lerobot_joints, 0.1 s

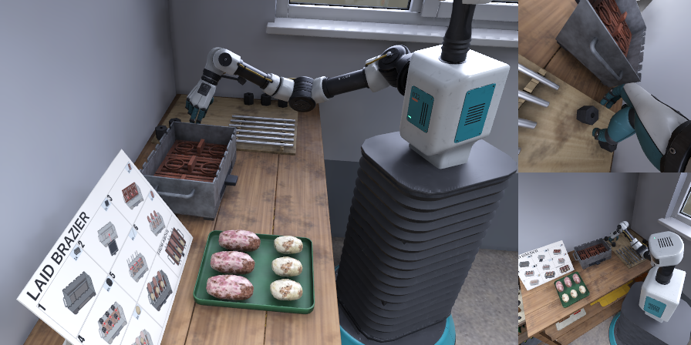R joints 50 42 72 54 -91 -66, 579 -517 886, 16 -29 -94, 64 76 -13, 50, tips 15 14 125, 23 79 126, 6 80 126, -10 40 66, -22 39 59. Torso joints 256. Base. Camera 891 762 1561, -33 -76 -57, -93 37 3
{"j1.pos": 49.8, "j2.pos": 42.2, "j3.pos": 71.8, "j4.pos": 53.7, "j5.pos": -90.8, "j6.pos": -65.8, "grip.pos": 53, "thumb_x.pos": 14.8, "thumb_y.pos": 13.9, "thumb_z.pos": 124.8, "index_x.pos": 23.3, "index_y.pos": 78.8, "index_z.pos": 125.9, "middle_x.pos": 6.2, "middle_y.pos": 79.8, "middle_z.pos": 125.6, "ring_x.pos": -10.1, "ring_y.pos": 40.1, "ring_z.pos": 65.7, "little_x.pos": -21.7, "little_y.pos": 39.0, "little_z.pos": 59.4, "t1.pos": 256.1, "forward.pos": 0.0, "left.pos": 0.0, "turn_left.pos": 0.0}

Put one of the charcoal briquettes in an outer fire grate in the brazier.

{"j1.pos": 50.4, "j2.pos": 41.7, "j3.pos": 69.5, "j4.pos": 54.2, "j5.pos": -91.4, "j6.pos": -70.5, "grip.pos": 52, "thumb_x.pos": 14.9, "thumb_y.pos": 13.8, "thumb_z.pos": 124.8, "index_x.pos": 23.3, "index_y.pos": 78.9, "index_z.pos": 125.9, "middle_x.pos": 6.2, "middle_y.pos": 79.9, "middle_z.pos": 125.6, "ring_x.pos": -10.2, "ring_y.pos": 40.1, "ring_z.pos": 65.6, "little_x.pos": -21.3, "little_y.pos": 39.5, "little_z.pos": 59.1, "t1.pos": 256.1, "forward.pos": 0.0, "left.pos": 0.1, "turn_left.pos": 0.0}
